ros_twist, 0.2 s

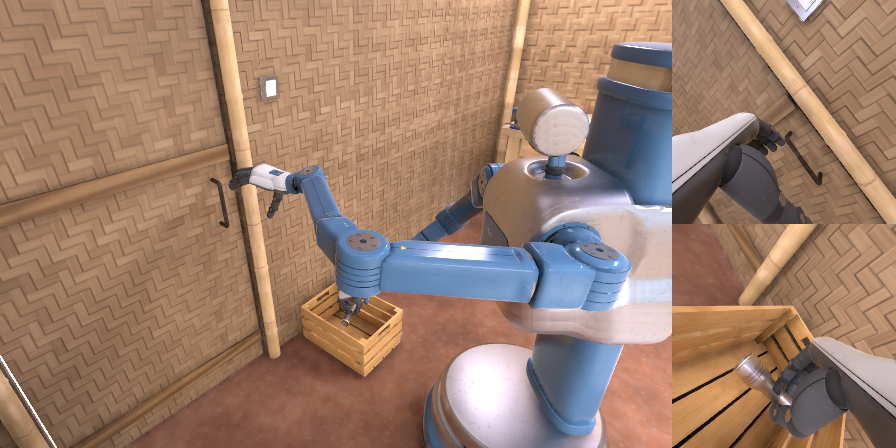R 563 -618 169, -8 -18 -98, 94 -34 -1, 22, tips 22 42 176, 32 85 180, 6 87 177, -18 83 172, -39 81 155. L 883 -327 930, 57 -30 -76, -68 35 -65, 129, tips 22 9 177, 30 -141 178, 6 -141 178, -18 -142 173, -39 -141 149. Camera 572 925 1493, 3 -88 -47, -100 -1 -4

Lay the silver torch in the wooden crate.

right_twist: {linear: {x: -0.001, y: 0.002, z: -0.229}, angular: {x: 0.00, y: 0.00, z: 0.00}}
right_gripper: {position: 0.007}
right_thumb: {thumb_x: 0.000, thumb_y: 0.000, thumb_z: 0.000}
right_index: {index_x: 0.000, index_y: 0.000, index_z: 0.000}
right_middle: {middle_x: 0.000, middle_y: 0.000, middle_z: 0.000}
right_ring: {ring_x: 0.000, ring_y: 0.000, ring_z: 0.000}
right_little: {little_x: 0.000, little_y: 0.000, little_z: 0.000}
left_twist: {linear: {x: 0.000, y: 0.001, z: 0.000}, angular: {x: 0.00, y: 0.00, z: 0.00}}
left_gripper: {position: 0.129}
left_thumb: {thumb_x: 0.000, thumb_y: 0.000, thumb_z: 0.000}
left_index: {index_x: 0.000, index_y: 0.000, index_z: 0.000}
left_middle: {middle_x: 0.000, middle_y: 0.000, middle_z: 0.000}
left_ring: {ring_x: 0.000, ring_y: 0.000, ring_z: 0.000}
left_little: {little_x: 0.000, little_y: 0.000, little_z: 0.000}
